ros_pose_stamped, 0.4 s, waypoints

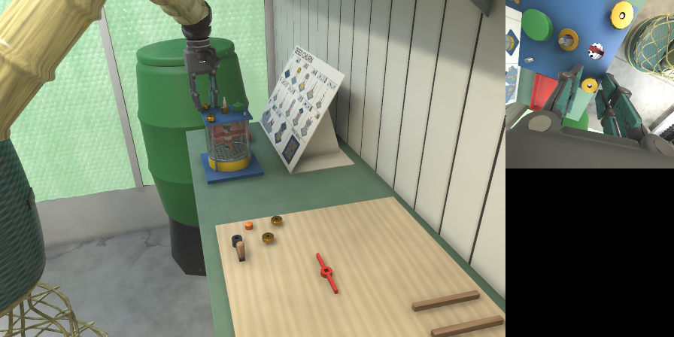R 659 183 193, 0 1 -100, -100 0 0, 32. Base. Camera 445 -900 555, 26 84 -47, 94 -33 -6
pose: {position: {x: 0.6591, y: 0.1833, z: 0.1928}, orientation: {x: -0.707, y: 0.708, z: 0.003, w: 0.001}}
gripper: {position: 0.0324}
base: {forward: 0.0000, left: 0.0000, turn_left: 0.000}

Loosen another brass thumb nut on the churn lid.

pose: {position: {x: 0.6596, y: 0.1829, z: 0.1928}, orientation: {x: -0.708, y: 0.706, z: 0.002, w: 0.001}}
gripper: {position: 0.0173}
